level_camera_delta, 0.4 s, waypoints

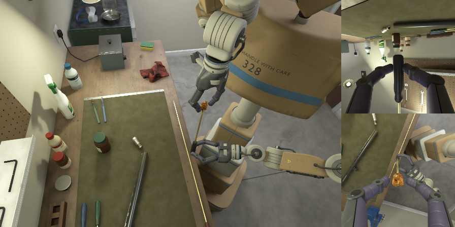R 125 458 365, 2 100 -1, 86 -1 52, 30, tips 0 -24 146, 0 23 146. L 135 753 357, -96 25 15, -15 0 -99, 13, tips 0 16 145, 0 -14 146. Camera 918, 4 81 58, 100 -5 0

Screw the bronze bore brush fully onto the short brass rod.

R500500500498403502501t500500500i500501500 L500500500500500500487t500474486i500540474
